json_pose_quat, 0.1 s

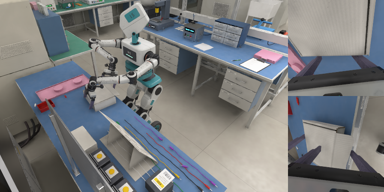R 435 21 876, 48 18 -86, -88 9 -47, 126. L 667 60 849, 21 -32 -92, 17 94 -29, 124. Base. Camera 1107 1333 1909, -51 -60 -62, -76 65 0
{"right": {"position": [0.435, 0.021, 0.876], "rotation": [0.242, -0.666, 0.698, -0.105], "gripper": 0.126}, "left": {"position": [0.667, 0.060, 0.849], "rotation": [0.121, 0.069, 0.978, -0.155], "gripper": 0.124}, "base": [0.000, 0.000, 0.000]}

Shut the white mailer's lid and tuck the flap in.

{"right": {"position": [0.437, 0.021, 0.877], "rotation": [0.237, -0.668, 0.699, -0.098]}, "left": {"position": [0.667, 0.061, 0.849]}}
